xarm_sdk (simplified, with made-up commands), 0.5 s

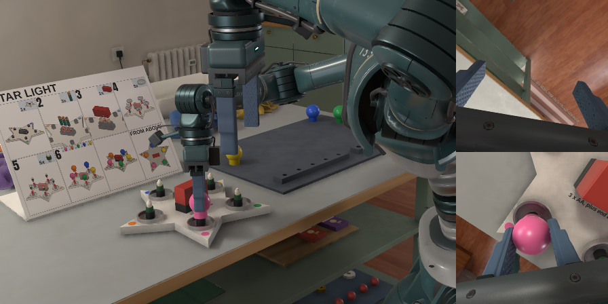R 451 -26 67, -4 16 -99, 24 -96 -17, 40. L 268 318 329, 0 0 -100, 0 100 0, 110. Base. Camera 71 1070 562, 26 -91 -32, -96 -26 -5
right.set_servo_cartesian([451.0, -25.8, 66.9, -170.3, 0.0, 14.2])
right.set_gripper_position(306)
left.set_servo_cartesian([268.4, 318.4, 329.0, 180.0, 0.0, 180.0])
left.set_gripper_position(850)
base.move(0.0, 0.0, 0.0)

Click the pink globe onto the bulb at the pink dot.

right.set_servo_cartesian([450.2, -23.3, 63.2, -170.8, 0.1, 14.2])
right.set_gripper_position(230)
left.set_servo_cartesian([268.5, 318.3, 329.0, 180.0, 0.0, 180.0])
base.move(-0.1, 0.0, 0.0)
